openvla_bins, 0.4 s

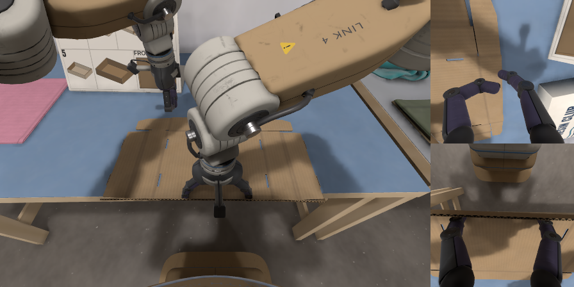R 4 119 433, 0 61 79, -100 -1 0, 126, tips 0 -74 146, 0 74 147. L -123 -119 556, -1 49 87, -1 -87 49, 0, tips 0 0 147, 0 -11 108. Base. Head 0 52. Camera 1235, 0 -61 -79

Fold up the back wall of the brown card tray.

128 140 119 128 126 126 255 128 128 128 128 128 128 128 128 128 128 128 128 0 128 128 128 128 128 128 128 128 128 128 128
